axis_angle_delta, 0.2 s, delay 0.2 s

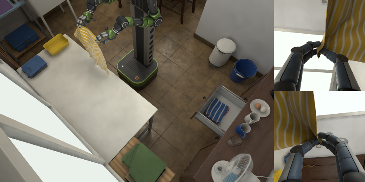R 514 -105 719, 96 26 0, 0 0 100, 0, tips 0 -4 142, 12 5 144, -12 6 145. L 512 117 718, 97 -25 -1, -1 0 -100, 0, tips 0 3 141, 12 -4 144, -12 -6 145. Base. Camera 963 999 1827, -28 -31 -91, -69 72 -3

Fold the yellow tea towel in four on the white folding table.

right rotation: -0.38 0.91 -0.16 0.1; thumb: 0.0 1.7 -0.9; index: 0.0 -1.4 -0.7; middle: 0.0 -1.5 -0.7
left thumb: 0.0 -1.5 -0.9; index: 0.0 1.3 -0.7; middle: 0.0 1.5 -0.7
base: 0.0 0.0 0.0
